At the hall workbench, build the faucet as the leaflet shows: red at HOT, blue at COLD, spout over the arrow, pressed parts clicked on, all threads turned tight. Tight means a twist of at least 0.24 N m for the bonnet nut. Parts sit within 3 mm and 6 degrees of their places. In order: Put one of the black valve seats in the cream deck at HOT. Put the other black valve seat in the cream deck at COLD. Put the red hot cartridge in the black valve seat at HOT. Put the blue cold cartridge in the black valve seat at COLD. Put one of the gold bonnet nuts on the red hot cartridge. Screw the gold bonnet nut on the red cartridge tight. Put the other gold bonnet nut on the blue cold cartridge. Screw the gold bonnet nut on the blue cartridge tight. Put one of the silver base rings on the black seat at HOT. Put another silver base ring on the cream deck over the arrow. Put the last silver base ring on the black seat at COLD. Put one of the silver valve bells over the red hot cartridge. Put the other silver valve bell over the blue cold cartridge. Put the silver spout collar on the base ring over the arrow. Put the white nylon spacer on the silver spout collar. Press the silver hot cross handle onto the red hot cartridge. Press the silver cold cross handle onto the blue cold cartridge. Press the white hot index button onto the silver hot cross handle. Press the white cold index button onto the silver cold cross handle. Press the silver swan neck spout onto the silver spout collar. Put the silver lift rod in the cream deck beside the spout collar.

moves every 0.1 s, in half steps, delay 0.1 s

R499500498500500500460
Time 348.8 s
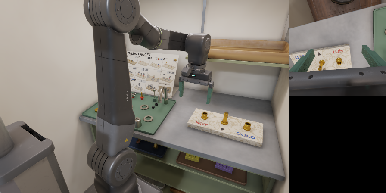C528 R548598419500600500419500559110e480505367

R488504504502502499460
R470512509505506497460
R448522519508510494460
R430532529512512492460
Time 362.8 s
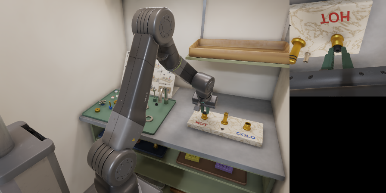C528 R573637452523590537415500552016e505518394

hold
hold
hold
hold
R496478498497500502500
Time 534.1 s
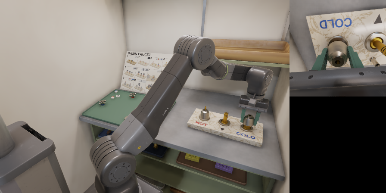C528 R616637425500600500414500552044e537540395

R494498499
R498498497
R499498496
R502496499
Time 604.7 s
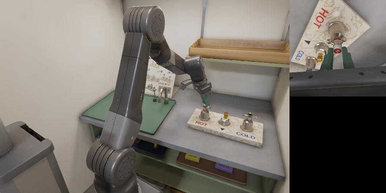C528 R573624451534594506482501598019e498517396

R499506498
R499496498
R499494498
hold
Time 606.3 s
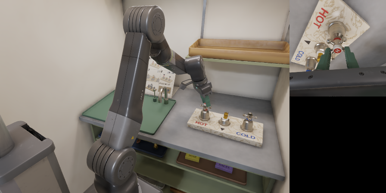C528 R573624451533594506482500598031e497516395

R441460516501484497500
R412472527501474497500
R398478532501468497500
R396480533502468496500
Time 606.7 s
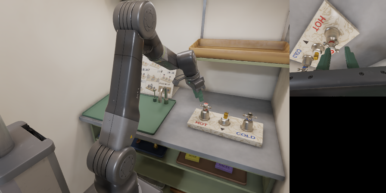C528 R559617456534593511468501595031e487512390

R396480535502468496500
R395482538502468496500
R397484542503466498500
R400486545503466498500
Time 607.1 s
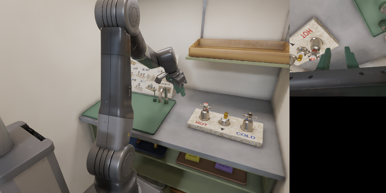C528 R536613465533592521446501584031e477508385

R400490549502468499500
R402492555502468499500
R406494560503466498500
R407496562504466499500
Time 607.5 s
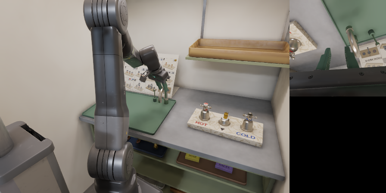C528 R515611476529591530427501568031e471508386

R408498564504468499500
R410498567504468499500
R411502569504468499500
R412504570504468499500
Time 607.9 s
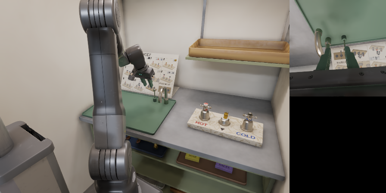C528 R495610491522590538412501548031e466511392

R415508571504468499500
R416512572504468499500
R419518573504468499500
R423522575506468501500
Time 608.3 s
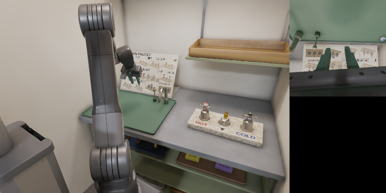C528 R476613507513588545403501526031e461516403

R427528577506470501500
R430534578506472501500
R434538577503472501500
R438540576503472501500
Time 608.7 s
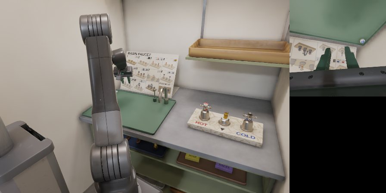C528 R460620525502587549400500504031e456525417

R441544577506474501500
R441546577506474501500
R441546577504474502500
R445544575504476502500
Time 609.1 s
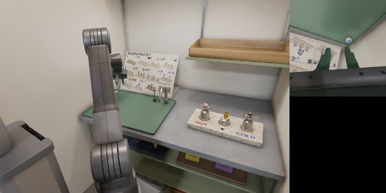C528 R447630543492586550401501483031e451540432

R456534559504480502500
R468522542503486501500
R485508520503492501500
R495502503
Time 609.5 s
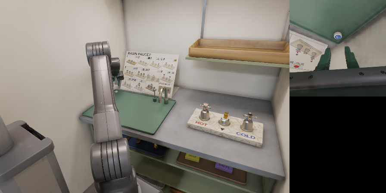C528 R438637555485585550405500470031e449550440

hold
hold
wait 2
R503496498
hold
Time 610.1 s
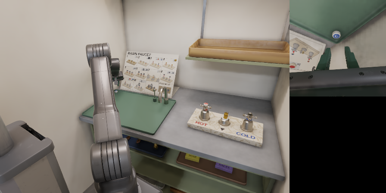C528 R438638555484585551405500470031e449550440

R502496496
hold
hold
hold
R501512497
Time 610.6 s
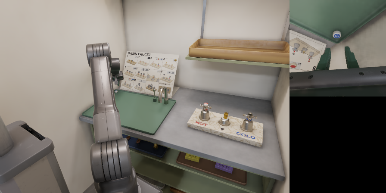C528 R438637555484585551405500470031e449550440

R501528497
R501536497
R501536497
R501534497
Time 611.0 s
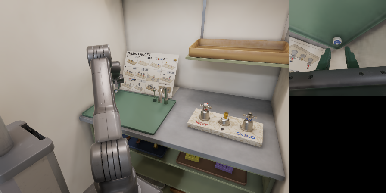C528 R438645555484585551405500470031e448553442

R502526499
R501512497
hold
hold
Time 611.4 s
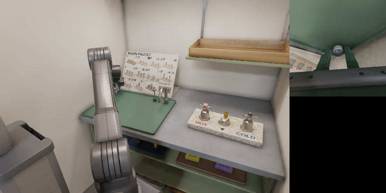C528 R438649555484585551405500470031e448555443

R500496500500500500481
hold
R501498497
hold
hold
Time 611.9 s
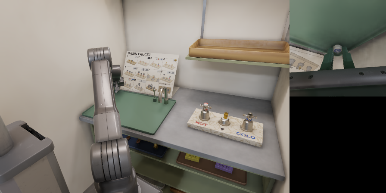C528 R438649555484585551405500470019e448555443

R501498497500500500492
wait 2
R502476496
R509452492500504500500
R533432477500514500500
R556428461500524500500
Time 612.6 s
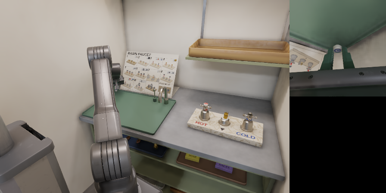C528 R440642554485585551404500472019e450549439

R574434452500530500500
R581442444500532500500
R582446443500534500500
R584446442500536500500
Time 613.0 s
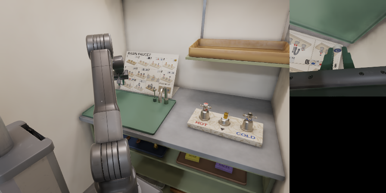C528 R456629543497585553400500494019e455535428

R584446442499534498500
R584446442499534498500
R584450442500536500500
R586452441500536500500
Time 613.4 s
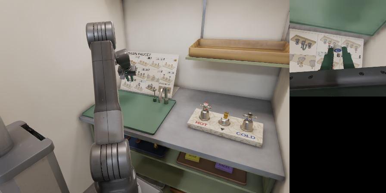C528 R474617531511585552402500521019e461525417

R589458439500536500500
R591462438499538498500
R589468436499538498500
R588474437500538500500
